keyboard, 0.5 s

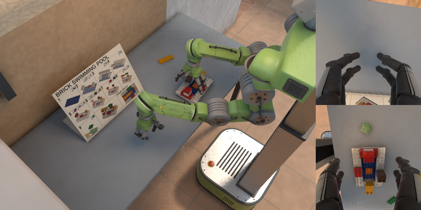R 173 1136 915, 0 100 0, -82 0 57, 126, tips 19 -75 147, 18 73 147, -18 73 147, -18 -73 147. L -47 1180 652, 0 100 0, -57 0 -82, 39, tips 19 27 147, 18 -28 146, -18 -27 146, -18 27 146. Base. Camera 1249, 0 82 57, 100 0 0

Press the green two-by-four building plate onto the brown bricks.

R> d15 r1 w88 e9 x23 thumb 0 16 0 index 0 -17 0 middle 0 -16 0 ring 0 17 0
